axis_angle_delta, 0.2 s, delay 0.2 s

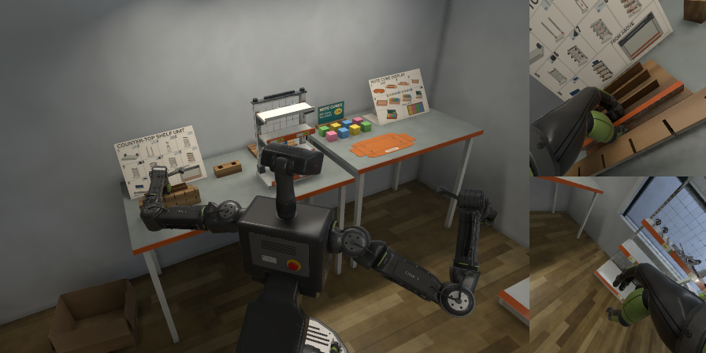R 289 -580 938, 7 -5 -100, 86 -50 8, 42, tips 15 18 124, 24 75 125, 6 75 125, -10 40 66, -21 39 59. L 318 738 786, -3 -4 -100, -71 -71 5, 16, tips 15 -31 125, 24 -63 125, 6 -62 125, -10 -40 66, -21 -39 60. Base. Camera -837 -321 1798, 77 35 -53, 37 -93 -7

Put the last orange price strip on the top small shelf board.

right position: 0.0 0.0 0.0; thumb: 0.0 -0.1 0.0; middle: 0.0 0.1 0.0; ring: 0.0 0.0 0.0; little: 0.0 0.0 0.0
left position: -0.1 0.0 0.0; gripper: 0.3; thumb: 0.0 -0.6 0.0; index: 0.0 0.8 0.0; middle: 0.1 0.8 0.0; ring: 0.0 0.0 -0.1; little: 0.0 0.0 -0.1
base: 0.0 0.0 0.0
